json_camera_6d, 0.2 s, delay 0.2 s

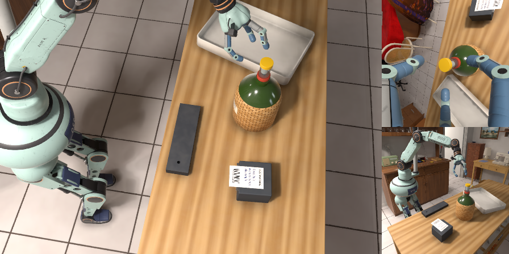R 184 -240 1251, 55 65 53, -67 -4 74, 80, tips 0 -48 146, 41 24 147, -42 24 146. Base. Camera 1381, 0 -49 -87
{"arm": {"position": [0.184, -0.240, 1.251], "rotation": [-0.502, 0.762, -0.409, -0.671, -0.044, 0.741], "gripper": 0.080, "thumb": [0.000, -0.048, 0.146], "index": [0.041, 0.024, 0.147], "middle": [-0.042, 0.024, 0.146]}, "base": [0.000, 0.000, 0.000]}

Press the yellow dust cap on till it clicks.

{"arm": {"position": [0.149, -0.238, 1.237], "rotation": [-0.504, 0.759, -0.412, -0.674, -0.047, 0.737], "gripper": 0.080, "thumb": [0.000, -0.048, 0.146], "index": [0.042, 0.024, 0.147], "middle": [-0.041, 0.023, 0.146]}, "base": [0.000, 0.000, 0.000]}
